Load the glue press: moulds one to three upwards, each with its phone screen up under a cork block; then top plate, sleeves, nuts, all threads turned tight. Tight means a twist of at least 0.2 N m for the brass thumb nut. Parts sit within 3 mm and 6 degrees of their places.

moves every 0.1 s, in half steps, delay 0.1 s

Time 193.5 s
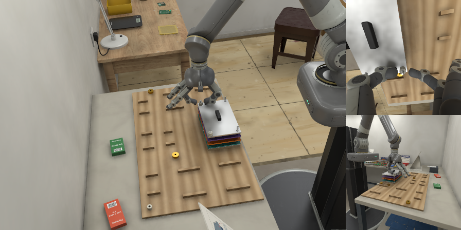C540 R511718525500600500400500506025t500475657i530622660m500523660r470625657e574574514

R493460479500506500500i500504496
R484458461500510500500
R475462442500514500500
R467468426500516500500i500503497
R464478416500520500500
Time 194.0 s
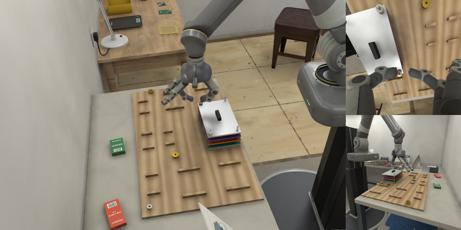C540 R506708515500600500401500515025t500475657i530622660m500523660r470625657e578571509

R463488412500522500500
R461496411498520500500
R460502409499520502500i500503497
R461506411500522502500
R461508411500522500500
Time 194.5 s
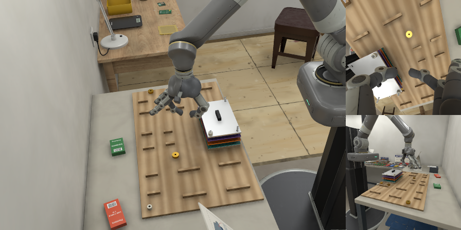C540 R496706490499600500406499535025t500475657i530620661m500523660r470625657e574574498

R460512409500520500500i500503497
R461514411499520502500
R463516412499520502500i500503497
R461518413500520502500i500503497
R461520411500520502500i500503497
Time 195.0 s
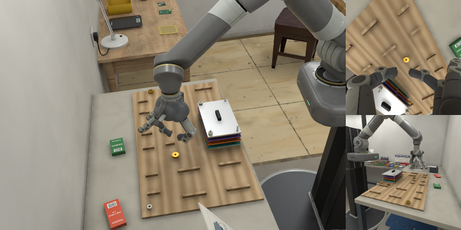C540 R485709465500600501415499553025t500475657i530618662m500523660r470625657e565583485

R463522410499520502500i500507494
R463522412499522502500
R462526415500522502500i500508493
R462528415500520502500i500503497
R464530416499518502500
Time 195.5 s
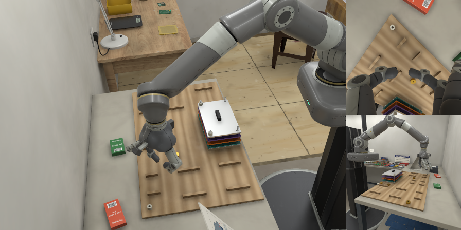C540 R474716441499600502428498570025t500475657i530625657m500523660r470625657e557599470

R465530420499518502500
R470532429498516500500
R475532440498514500500
R479528456499512502500
R486524469499508502500
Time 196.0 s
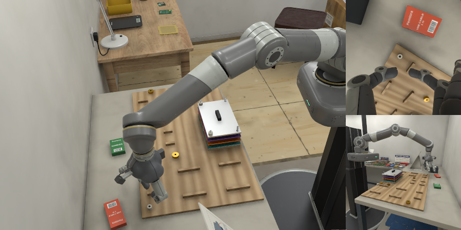C540 R466725421500600502440498580025t500475657i530625657m500523660r470625657e551620459

R491520482
R496518491500502500500
R497514497
R500512500
hold
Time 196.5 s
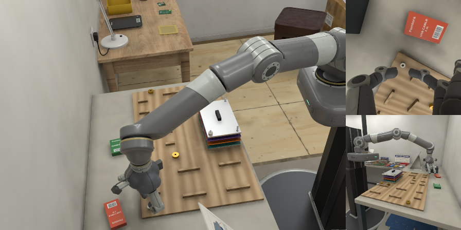C540 R464730417499600502443498582025t500475657i530625657m500523660r470625657e549629457

hold
hold
hold
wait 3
R500510500
R500520500
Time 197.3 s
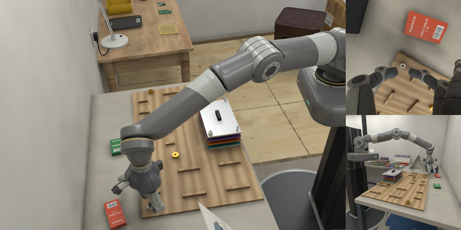C540 R464730417499600502443498582025t500475657i530625657m500523660r470625657e549629457

R500526500
R500526500
R500520502
R500516502
R500512500
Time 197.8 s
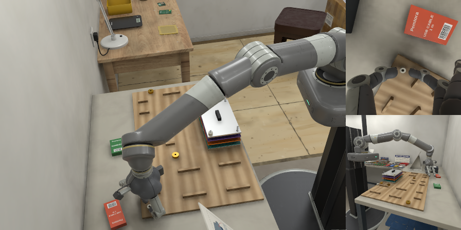C540 R464737417499600502443498582025t500475657i530625657m500523660r470625657e548632456

R500508500t500504501m500495500
R500506500t500505501
R500504500t500505500m500495500
Rt500504500m500495500
Rt500503500m500495500
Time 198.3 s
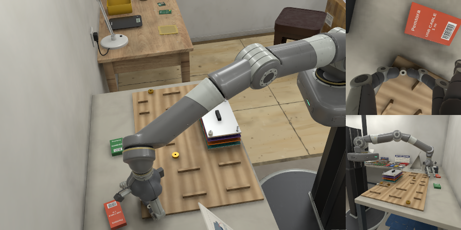C540 R464739417499600502443498582015t500479658i530625657m500518660r470625657e547634456

Rt500498500m500499500
R500502502t500500499i500498502m500497498r500498502
Rt500502498i500493506m500494496r500493506
Ri500493506m500495497r500493506
Rt500504499i500492506m500495498r500492506
